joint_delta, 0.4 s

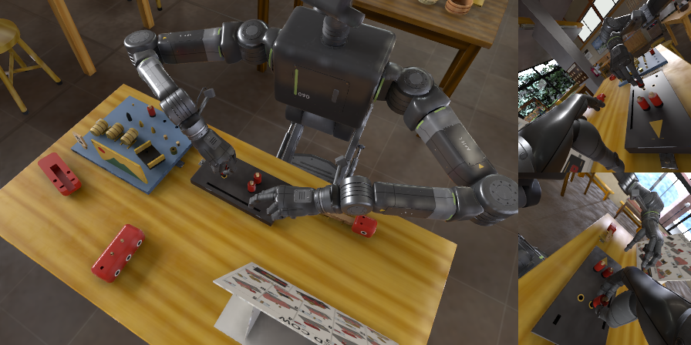R joints 80 68 -67 127 105 -64 -31, 370 -170 54, 3 1 -100, 9 100 2, 14, tips 15 32 124, 24 61 126, 6 60 125, -10 43 56, -22 42 51. L joints 88 52 -83 121 87 -30 -4, 442 20 80, 14 -41 -90, -30 85 -43, 96, tips 15 12 123, 23 -106 124, 6 -106 125, -10 -40 66, -21 -39 60. Torso joints 187. Base. Camera 851 164 900, -50 -23 -83, -43 90 1

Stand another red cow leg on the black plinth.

R500498499496502494500486t503515496i498490497m500494497r500500500l501500500 Lt500500500i499500500m500500500r500500500l500500500 B500500500
